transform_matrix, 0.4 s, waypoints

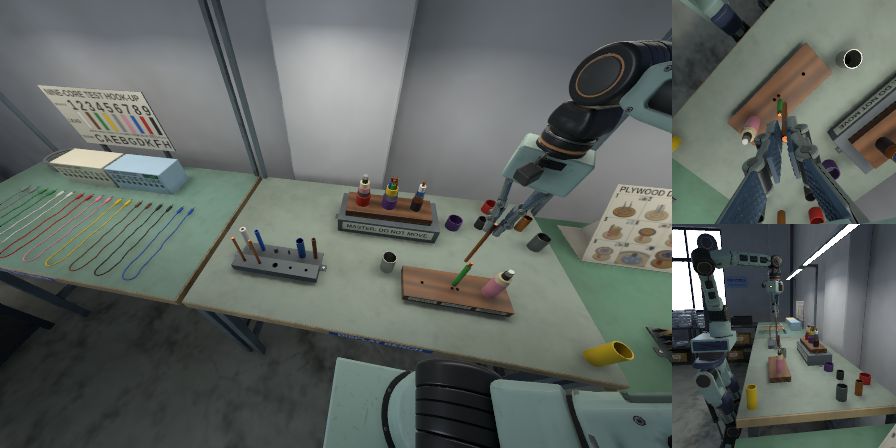R 377 -136 1192, 0 1 -100, 49 87 1, 8. Base. Head 10 48. Camera -3 148 1554, 66 12 -74, 17 -98 0
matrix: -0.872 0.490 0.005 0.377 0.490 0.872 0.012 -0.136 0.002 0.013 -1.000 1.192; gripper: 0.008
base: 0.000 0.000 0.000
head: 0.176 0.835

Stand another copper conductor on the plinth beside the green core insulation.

matrix: -0.867 0.498 0.006 0.379 0.498 0.867 0.003 -0.155 -0.004 0.005 -1.000 1.193; gripper: 0.000
head: 0.178 0.834
